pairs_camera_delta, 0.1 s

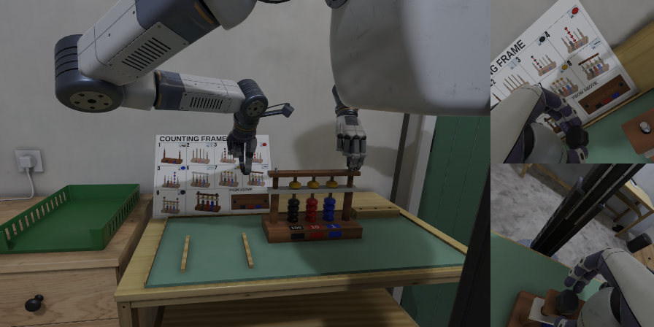R 314 -2 776, -3 97 25, -9 24 -97, 38, tips 15 20 124, 24 73 125, 6 73 125, -10 40 66, -22 39 59. L 3 12 768, -2 97 25, 17 25 -95, 22, tips 16 -29 124, 23 -66 125, 6 -66 125, -10 -41 56, -22 -41 51. Base. Camera 411, 2 -97 -25

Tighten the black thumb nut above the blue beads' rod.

R: position x=+0 y=-1 z=+0 rotation rx=+0.9 ry=-27.7 rz=-7.5 grip=+1 thumb thumb_x=+0 thumb_y=+0 thumb_z=+0 middle middle_x=+0 middle_y=+0 middle_z=+0 ring ring_x=+0 ring_y=+0 ring_z=+0 little little_x=+0 little_y=+0 little_z=+0 | L: position x=+45 y=-32 z=-17 rotation rx=-0.2 ry=-2.0 rz=-0.3 grip=-15 thumb thumb_x=+1 thumb_y=-13 thumb_z=-4 index index_x=-1 index_y=+6 index_z=-2 middle middle_x=+0 middle_y=+6 middle_z=-3 ring ring_x=+0 ring_y=-1 ring_z=-1 little little_x=+0 little_y=+0 little_z=+0 | base forward=+0 left=+0 turn_left=+0.0
